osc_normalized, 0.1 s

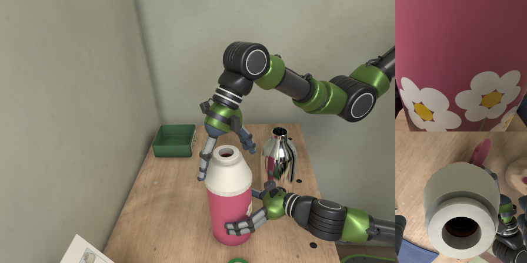R 632 210 250, 0 0 -100, -62 -79 0, 126, tips 0 -75 146, 12 74 147, -12 74 147. L 630 207 79, 97 18 -18, 18 -98 0, 104, tips 0 59 146, 12 -62 147, -12 -62 147. Camera 507 735 686, 28 -79 -54, -96 -26 -11

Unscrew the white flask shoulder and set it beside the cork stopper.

[0.001, 0.002, -0.057, 0.000, 0.000, 0.000, -1.00, 0.000, 0.000, 0.000, 0.000, 0.000, 0.000, 0.000, 0.000, 0.000, 0.000, 0.000, 0.000, 0.000, 0.000, 0.000, -0.42, 0.000, 0.000, 0.000, 0.000, 0.000, 0.000, 0.000, 0.000, 0.000]
